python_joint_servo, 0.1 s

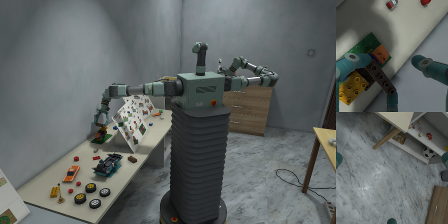R joints 88 101 -62 134 -99 86 -128, 346 -380 393, 51 30 -81, 70 -69 19, 142, tips 0 -82 147, 71 41 147, -71 41 147. L joints 78 64 -99 65 -151 119 98, 389 654 140, -42 41 -81, -57 58 59, 66, tips 0 40 147, 37 -20 147, -36 -20 147. Torso joints 427. Base. Camera -1356 756 901, 87 -33 -37, -35 -94 2
right.servo_j([1.541, 1.770, -1.082, 2.339, -1.733, 1.497, -2.227])
right.gripper.move(0.142)
right.move_thumb(0.000, -0.082, 0.147)
right.move_index(0.071, 0.041, 0.147)
right.move_middle(-0.071, 0.041, 0.147)
left.servo_j([1.360, 1.110, -1.733, 1.126, -2.628, 2.079, 1.713])
left.gripper.move(0.066)
left.move_thumb(0.000, 0.040, 0.147)
left.move_index(0.037, -0.020, 0.147)
left.move_middle(-0.036, -0.020, 0.147)
torso.move(0.427)
base.move(0.000, 0.000, 0.000)

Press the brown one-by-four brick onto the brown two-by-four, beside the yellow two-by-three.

right.servo_j([1.541, 1.770, -1.082, 2.338, -1.733, 1.497, -2.227])
left.servo_j([1.360, 1.109, -1.734, 1.124, -2.628, 2.079, 1.712])
left.gripper.move(0.051)
left.move_index(-0.001, -0.014, 0.134)
left.move_middle(0.000, -0.015, 0.134)
base.move(0.006, -0.005, 0.009)
